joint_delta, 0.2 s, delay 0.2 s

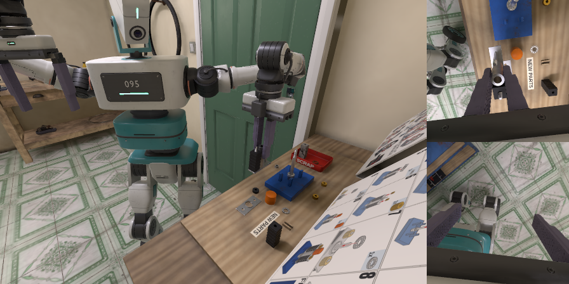R joints 132 44 -87 114 -48 105 -103, 304 -165 1158, 0 0 -100, 0 -100 0, 128. L joints 49 100 -31 125 106 -100 -16, 292 415 1011, 0 -1 -100, 72 69 0, 20. Torso joints 342. Camera 784 307 1309, -88 -6 -48, -5 100 -2

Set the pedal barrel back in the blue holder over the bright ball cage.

L532633472394555486305480
